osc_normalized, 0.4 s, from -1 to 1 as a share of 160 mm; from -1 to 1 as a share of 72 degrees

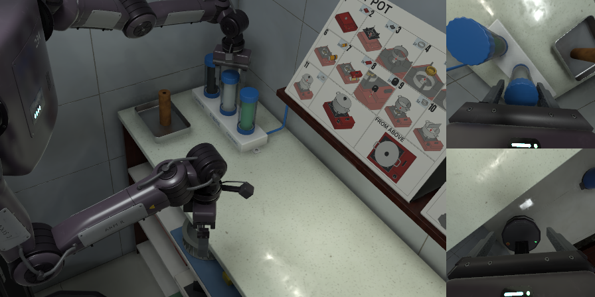R 442 -30 175, 0 0 -100, 0 -100 0, 110. L 515 579 154, 0 -1 -100, -97 24 0, 69. Base. Camera 437 -746 1082, 4 74 -67, 100 -1 5

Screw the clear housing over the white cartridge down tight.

[0.001, 0.003, 0.000, 0.000, 0.000, 0.000, -1.00, 0.002, 0.000, 0.025, 0.002, -0.005, 0.003, -0.55, 0.000, 0.000, 0.000]
